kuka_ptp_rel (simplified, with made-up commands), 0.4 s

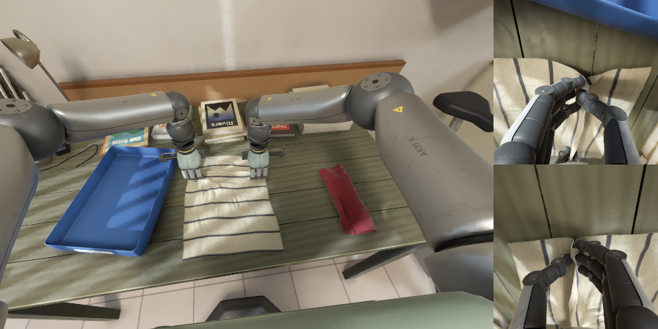R joints 94 11 -123 70 -60 13 -29, 628 -97 18, 0 0 -100, -100 -2 0, 3, tips 0 -13 145, 23 10 147, 0 8 147, -23 9 147. L joints 92 19 -112 73 -70 8 -35, 623 141 43, -2 0 -100, 100 1 -2, 0, tips 0 10 144, 23 5 143, 0 -6 148, -23 3 143. Torso joints 681. Base. Camera 160 -7 663, 63 -7 -78, -10 -99 0

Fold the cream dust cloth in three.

R: PTP_REL {A1 0.17, A2 0.26, A3 0.11, A4 0.57, A5 -0.09, A6 -0.16, A7 0.20}
R: GRIP(0.0)
R: SET_thumb({thumb_x 0.0, thumb_y -1.7, thumb_z -0.3})
R: SET_index({index_x 0.0, index_y -6.0, index_z 0.3})
R: SET_middle({middle_x 0.0, middle_y -3.8, middle_z 0.3})
R: SET_ring({ring_x 0.0, ring_y -5.8, ring_z 0.2})
